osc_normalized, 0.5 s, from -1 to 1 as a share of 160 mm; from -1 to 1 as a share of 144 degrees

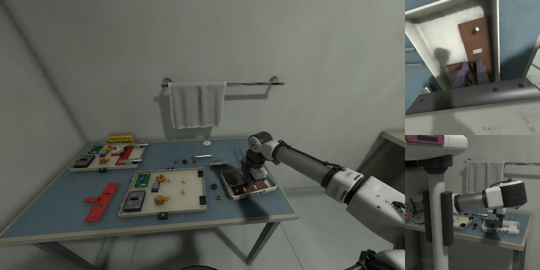R 623 -231 9, -1 0 -100, -98 -19 1, 19. Base. Camera 258 -5 520, 83 -5 -56, -6 -100 0

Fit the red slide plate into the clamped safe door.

[-0.006, 0.059, 0.270, 0.000, -0.001, 0.003, 0.66, 0.000, 0.000, 0.000]
